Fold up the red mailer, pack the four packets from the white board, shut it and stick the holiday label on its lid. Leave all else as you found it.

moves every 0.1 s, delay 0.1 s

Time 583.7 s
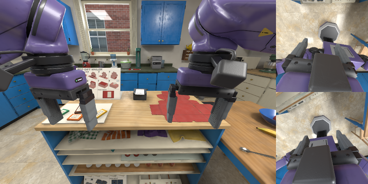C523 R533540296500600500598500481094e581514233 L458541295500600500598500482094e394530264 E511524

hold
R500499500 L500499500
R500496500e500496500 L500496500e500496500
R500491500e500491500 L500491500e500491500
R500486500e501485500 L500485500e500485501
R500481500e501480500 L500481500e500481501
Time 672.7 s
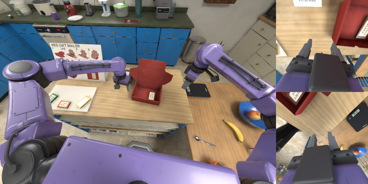C555 R573611338500600500570500572040e619572270 L470634348501600501594499467066e398560307 E510556

L420502487500526501500
L421503487499526501500
L421502488499527501500
L421503487499527501503
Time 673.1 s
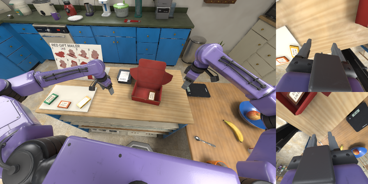C555 R573611338500600500570500572040e619572270 L439635344501600501578500438070e376566284 E510556

L420503487500527501500
L420503487500527501500
L420503487500527501500
L421502488500527502504
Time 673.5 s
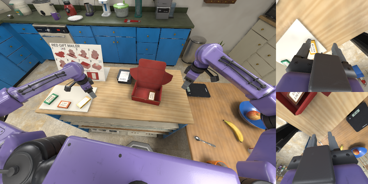C555 R573611338500600500570500572040e619572270 L414636340501600501557500418073e369571269 E510556

L421502488500527502500
L421503488500527501500e497510467
L420503487500527501500e499508473
L420503487500526501505
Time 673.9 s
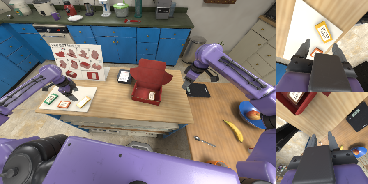C555 R573611338500600500570500572040e619572270 L387637336501600501527501404077e367577254 E510556

L420502487500526501500
L425503487500525501500
L448502491500518501500
L473501495
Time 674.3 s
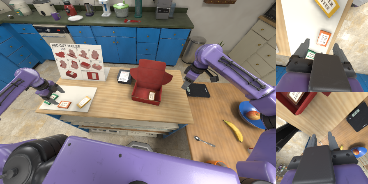C555 R573612338500600500570499572040e619572270 L359638332501600500495501400082e367579248 E510556

hold
L499499500
hold
L501503500
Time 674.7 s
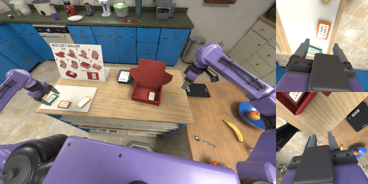C555 R573612338500600500570500572040e619572270 L352638330500600500487500401082e367580247 E510556

L506518499
L512534498
L514543497
L513542498500500501495
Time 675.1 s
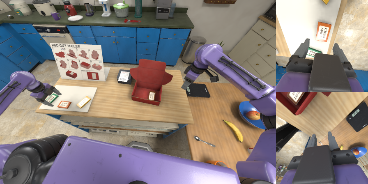C555 R573612338500600500570499572040e619572270 L354644330500600500488500401082e367580247 E510556

L508537498
L504530499500500500493
L500518499
L500508500500500500493
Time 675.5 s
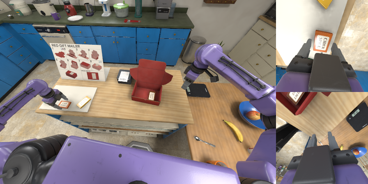C555 R573612338500600500570499572040e619572270 L358658329500600500487500401070e367580250 E510556

hold
L500499500500500500493
L500499500
L500499500500500500493
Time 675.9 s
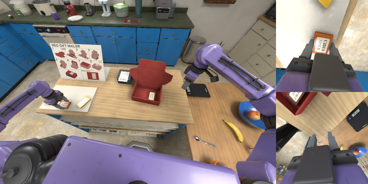C555 R573612338500600500570499572040e619572270 L357659329500600500487500401056e367580250 E510556

hold
L502497500
L511484502500496500500
L523470505501492500493
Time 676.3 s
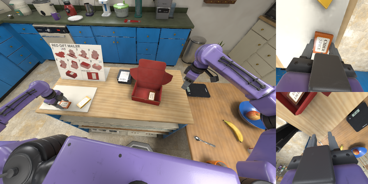C555 R573612338500600500570499572040e619572270 L358659329500600500487499401053e367580250 E510556

L540466508501486500504
L554472510500481500500
L566482512499477500500
L572488514499475499500
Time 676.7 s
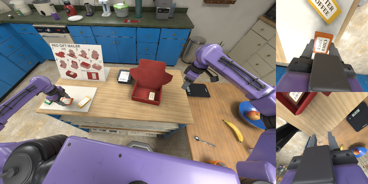C555 R573612338500600500570499572040e619572270 L369649332499600501502501400053e367579249 E510556

L574491515500474499500
L575492515500473499500
L576492514500473499500
L576492514500473499500
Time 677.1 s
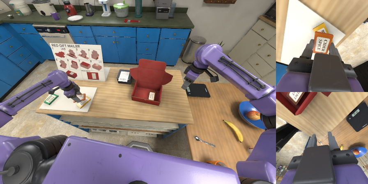C555 R573612338500600500570499572040e619572270 L395645337499600500533501406053e368575259 E510556

L575491515500473499500
L575491515500473499500
L575491515500473499500e526484555
L575492515500473500500e533483556
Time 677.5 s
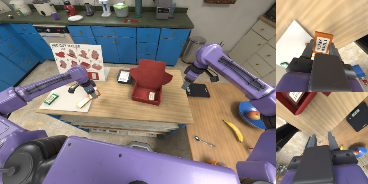C555 R573612338500600500570499572040e619572270 L421642342499600500562500422053e372569277 E510556

L575492515500473500500e539483555
L575491516501473500500e545483553
L576491515501474499500e548484548
L576493514501476499500e553484544
